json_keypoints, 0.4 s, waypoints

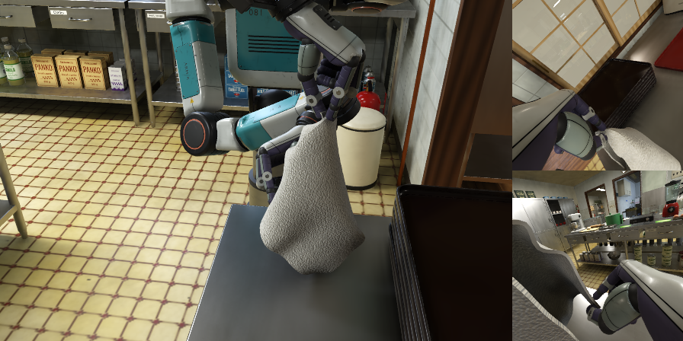R 495 62 900, 78 12 -61, 19 -98 6, 0, tips 16 36 121, 16 62 122, 6 36 86, -9 31 78, -18 32 70. L 527 124 1070, 0 0 -100, -26 -97 0, 0, tips 14 -39 122, 21 -55 121, 6 -34 79, -9 -30 71, -17 -31 63. Camera 1120 112 1321, -85 -12 -51, -14 99 0
{"right": {"points": [401.4, 47.7, 973.4, 493.2, 71.7, 899.3, 497.0, 52.1, 900.4], "thumb": [15.7, 35.7, 121.2], "index": [15.9, 62.1, 122.1], "middle": [6.1, 35.7, 86.4], "ring": [-8.9, 31.4, 78.1], "little": [-18.1, 32.0, 70.1]}, "left": {"points": [526.6, 123.7, 1189.8, 524.0, 113.9, 1069.8, 529.1, 133.2, 1069.8], "thumb": [14.0, -38.9, 122.1], "index": [21.4, -54.8, 121.1], "middle": [6.3, -33.8, 78.6], "ring": [-8.6, -30.2, 71.4], "little": [-17.5, -30.9, 63.4]}}

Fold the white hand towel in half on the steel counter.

{"right": {"points": [401.5, 48.9, 973.0, 493.1, 74.1, 898.9, 497.4, 52.1, 900.1], "thumb": [15.3, 33.3, 122.2], "index": [15.9, 65.0, 122.6], "middle": [6.1, 36.8, 87.2], "ring": [-9.2, 31.5, 78.1], "little": [-17.6, 32.3, 70.8]}, "left": {"points": [526.7, 124.1, 1189.9, 524.1, 114.1, 1069.9, 529.3, 133.7, 1069.9], "thumb": [16.1, -43.4, 120.6], "index": [20.8, -52.3, 120.5], "middle": [6.3, -33.8, 78.8], "ring": [-8.9, -30.1, 69.7], "little": [-16.6, -31.1, 63.5]}}
